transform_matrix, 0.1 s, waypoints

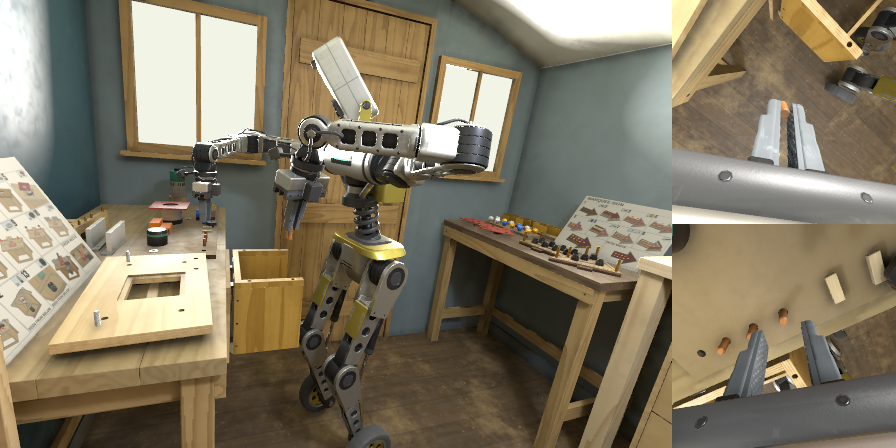R 485 -213 965, 0 -1 -100, -49 -87 1, 32. L 403 263 1064, 7 -25 -97, -97 -25 0, 8. Base. Camera 713 891 1251, -55 -80 -25, -84 54 10
right matrix: 0.873 -0.487 0.001 0.485 -0.487 -0.873 -0.006 -0.213 0.004 0.005 -1.000 0.965; gripper: 0.032
left matrix: 0.241 -0.968 0.068 0.403 -0.935 -0.251 -0.249 0.263 0.258 -0.004 -0.966 1.064; gripper: 0.008
base: 0.000 0.000 0.000

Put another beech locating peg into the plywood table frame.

right matrix: 0.877 -0.480 -0.002 0.485 -0.480 -0.877 -0.013 -0.212 0.004 0.012 -1.000 0.929
left matrix: 0.055 -0.998 0.005 0.413 -0.981 -0.055 -0.184 0.222 0.184 0.005 -0.983 1.035; gripper: 0.000
